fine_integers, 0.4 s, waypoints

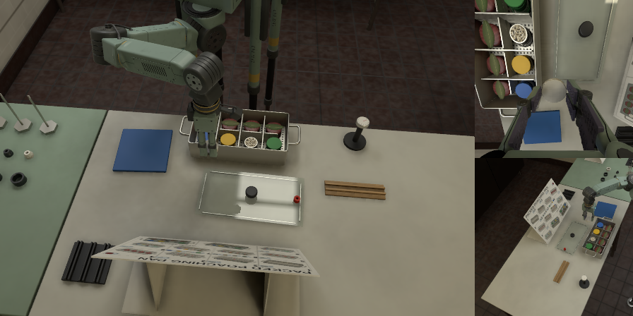R 634 212 137, 1 0 -100, 96 30 1, 45. Base. Camera 1162 516 933, -53 -22 -82, -39 92 0
63398,21211,13709,18582,25223,51,4490,0,0,0

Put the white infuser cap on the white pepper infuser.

55897,26557,14205,18614,25259,-10,4289,-7,6,0
